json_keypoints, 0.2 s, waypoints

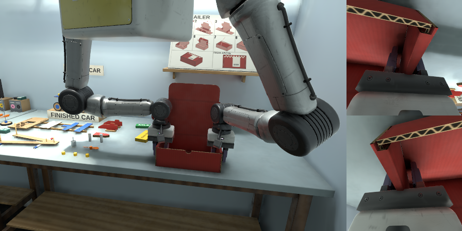R 322 -141 24, -1 1 -100, -50 86 1, 30. L 210 52 24, 0 0 -100, -50 86 0, 30. Base. Camera -369 -450 395, 76 59 -28, 62 -78 4
{"right": {"points": [323.0, -142.2, 143.7, 334.8, -162.6, 23.4, 309.5, -119.0, 24.0]}, "left": {"points": [209.8, 52.4, 144.0, 197.5, 73.7, 24.0, 222.5, 30.9, 24.1]}, "base": [0.0, 0.0, 0.000]}

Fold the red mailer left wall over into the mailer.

{"right": {"points": [322.7, -141.8, 132.3, 334.7, -162.2, 12.0, 309.4, -118.7, 12.6]}, "left": {"points": [209.7, 52.8, 130.3, 196.4, 75.8, 10.7, 221.3, 32.9, 10.0]}, "base": [-0.1, 0.1, 0.000]}
